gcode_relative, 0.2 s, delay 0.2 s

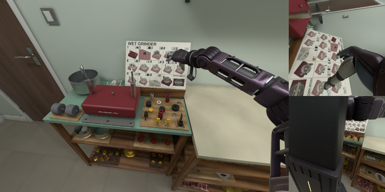R 688 -195 1110, 71 -14 -69, 50 79 35, 81, tips 13 -10 103, 18 89 104, 3 90 105, -11 90 102, -24 88 86. Base. Head -2 40. Camera 136 -6 1358, 77 -3 -64, -4 -100 0

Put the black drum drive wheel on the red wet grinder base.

G91 G1 X-14.2 Y-8.8 Z-21.2 A5.5 B10.2 C-8.2 S80.6
